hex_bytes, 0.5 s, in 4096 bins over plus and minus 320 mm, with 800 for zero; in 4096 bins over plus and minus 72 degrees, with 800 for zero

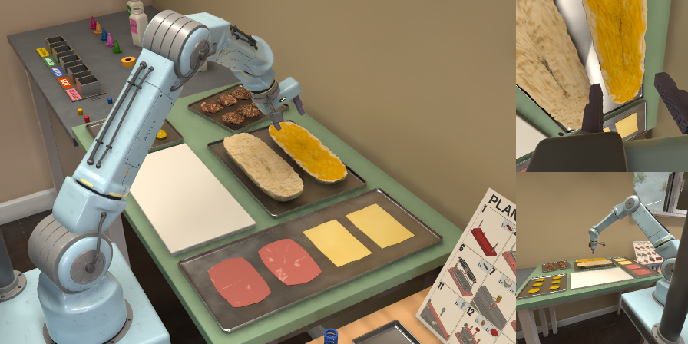R 18 787 1416, 30 94 16, 85 -34 41, 56. Base. Camera 1787, -2 55 84, 100 4 0

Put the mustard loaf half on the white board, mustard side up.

7FD7B49A780080080038F800800800
